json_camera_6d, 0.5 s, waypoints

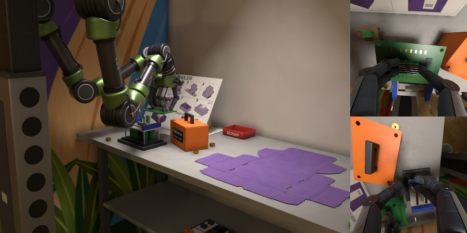R -32 -39 1582, -9 99 14, -71 4 -70, 23, tips 0 -20 146, 12 20 146, -12 20 146. L -75 -47 1721, -2 98 22, 70 17 -69, 35, tips 0 26 145, 12 -26 146, -12 -26 146. Base. Camera 1285, 1 -98 -22
{"right": {"position": [-0.032, -0.039, 1.582], "rotation": [0.700, 0.161, -0.696, -0.709, 0.039, -0.704], "gripper": 0.023, "thumb": [0.000, -0.020, 0.146], "index": [0.012, 0.020, 0.146], "middle": [-0.012, 0.020, 0.146]}, "left": {"position": [-0.075, -0.047, 1.721], "rotation": [0.714, -0.135, 0.687, 0.700, 0.171, -0.694], "gripper": 0.035, "thumb": [0.000, 0.026, 0.145], "index": [0.012, -0.026, 0.146], "middle": [-0.012, -0.026, 0.146]}, "base": [0.000, 0.000, 0.000]}

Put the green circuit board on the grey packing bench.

{"right": {"position": [-0.134, -0.035, 1.617], "rotation": [0.700, 0.161, -0.696, -0.709, 0.038, -0.704], "gripper": 0.023, "thumb": [0.000, -0.020, 0.146], "index": [0.012, 0.020, 0.146], "middle": [-0.012, 0.020, 0.146]}, "left": {"position": [-0.066, 0.059, 1.762], "rotation": [0.715, -0.140, 0.685, 0.699, 0.176, -0.693], "gripper": 0.020, "thumb": [0.000, 0.011, 0.140], "index": [0.012, -0.013, 0.143], "middle": [-0.012, -0.013, 0.143]}, "base": [0.000, 0.000, 0.000]}
